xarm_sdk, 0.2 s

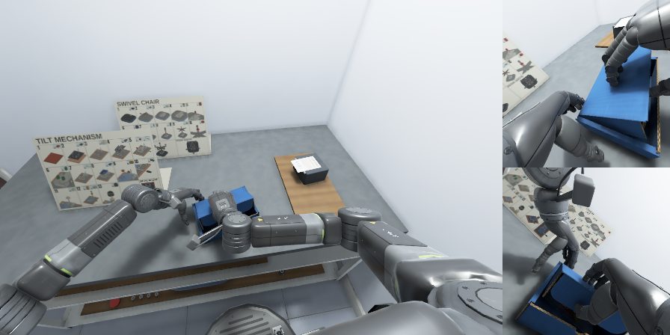R 440 9 875, 36 6 -93, 92 17 36, 45, tips 15 16 124, 21 75 125, 4 76 125, -13 74 121, -28 74 109. L 497 95 822, -15 -21 -97, -83 56 0, 91, tips 15 6 124, 21 -100 125, 4 -99 126, -12 -100 122, -28 -99 105. Base. Head -14 45. Camera 75 -19 1442, 68 -17 -71, -24 -97 0
right.set_servo_cartesian([439.8, 8.5, 875.2, 158.8, 0.2, 100.3])
right.set_gripper_position(397)
right.move_thumb(14.7, 16.0, 124.0)
right.move_index(20.9, 75.4, 125.1)
right.move_middle(3.6, 76.4, 125.4)
right.move_ring(-12.8, 74.0, 121.3)
right.move_little(-27.9, 73.6, 108.9)
left.set_servo_cartesian([496.7, 95.2, 822.3, 179.7, -15.1, -124.3])
left.set_gripper_position(804)
left.move_thumb(15.3, 6.0, 124.4)
left.move_index(20.8, -100.2, 125.4)
left.move_middle(4.1, -99.4, 125.6)
left.move_ring(-12.1, -100.5, 121.9)
left.move_little(-27.9, -99.3, 105.0)
base.move(0.0, 0.0, 0.0)
head.move(-14.0, 44.9)

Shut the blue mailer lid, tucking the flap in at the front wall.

right.set_servo_cartesian([435.0, 6.9, 863.0, 153.3, 0.0, 100.3])
right.set_gripper_position(276)
right.move_thumb(14.6, 19.8, 124.0)
right.move_index(20.8, 73.7, 125.0)
right.move_middle(3.6, 75.3, 125.4)
right.move_ring(-12.8, 73.9, 121.3)
right.move_little(-27.9, 73.4, 108.9)
left.set_servo_cartesian([496.9, 95.2, 822.1, 179.7, -15.1, -124.3])
left.set_gripper_position(799)
left.move_thumb(15.3, 6.9, 124.5)
left.move_index(20.7, -100.1, 125.3)
left.move_middle(4.1, -99.6, 125.6)
left.move_ring(-12.2, -100.3, 121.9)
left.move_little(-28.0, -99.8, 105.1)
base.move(0.0, -0.2, 0.0)
